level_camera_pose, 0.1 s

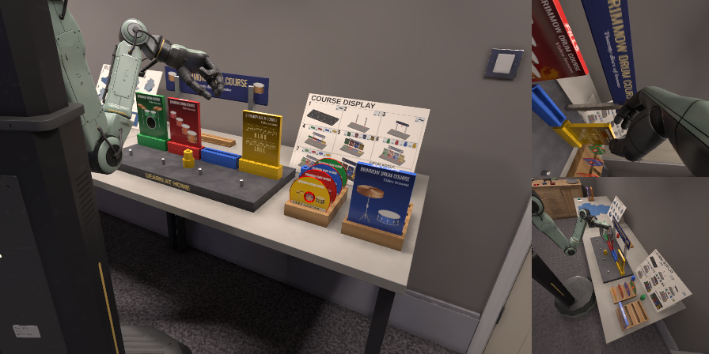R -158 195 1050, 66 70 -28, 53 -17 83, 30, tips 19 32 149, 31 81 150, 9 81 149, -14 48 80. Base. Camera 485, 2 41 91, 100 -4 0
R461549513566570472553483583030t500500500i500500500m500500500r500500500 B500500500

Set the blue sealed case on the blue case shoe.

R472550508565571472554484583030
